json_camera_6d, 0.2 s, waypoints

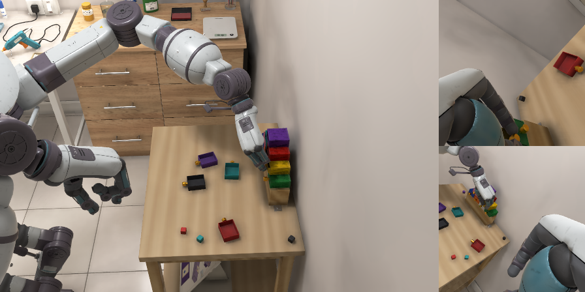R -218 105 798, 0 72 69, 89 -32 33, 12, tips 22 35 154, 23 81 155, 9 54 93. L 128 50 1254, 43 67 61, -14 -61 78, 1, tips 21 -42 153, 24 -72 155, 9 -56 79. Base. Camera 1834, -1 -72 -69
{"right": {"position": [-0.218, 0.105, 0.798], "rotation": [-0.457, -0.612, 0.645, 0.889, -0.319, 0.328], "gripper": 0.012, "thumb": [0.022, 0.035, 0.154], "index": [0.023, 0.081, 0.155], "middle": [0.009, 0.054, 0.093]}, "left": {"position": [0.128, 0.050, 1.254], "rotation": [-0.894, 0.416, 0.165, -0.141, -0.612, 0.778], "gripper": 0.001, "thumb": [0.021, -0.042, 0.153], "index": [0.024, -0.072, 0.155], "middle": [0.009, -0.056, 0.079]}, "base": [0.000, 0.000, 0.000]}

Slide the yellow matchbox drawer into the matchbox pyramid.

{"right": {"position": [-0.219, 0.105, 0.798], "rotation": [-0.457, -0.613, 0.644, 0.889, -0.319, 0.328], "gripper": 0.011, "thumb": [0.022, 0.035, 0.154], "index": [0.023, 0.081, 0.155], "middle": [0.009, 0.054, 0.093]}, "left": {"position": [0.134, 0.050, 1.255], "rotation": [-0.893, 0.418, 0.167, -0.142, -0.612, 0.778], "gripper": 0.000, "thumb": [0.021, -0.042, 0.153], "index": [0.024, -0.072, 0.155], "middle": [0.009, -0.056, 0.079]}, "base": [0.000, 0.000, 0.000]}
